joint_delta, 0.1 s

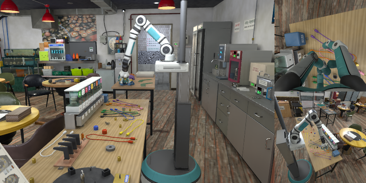R joints 9 36 127 -90 20 -42, 507 -161 1048, 22 -39 -90, -43 78 -45, 39, tips 0 28 100, 23 -8 147, 16 22 108, -16 22 108, -23 -8 147. Torso joints 919. Base. Camera 138 2019 1418, 10 -97 -21, -100 -10 -1

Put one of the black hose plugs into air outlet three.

R440517507417497569499t500500501i500500500r500500500l500501499
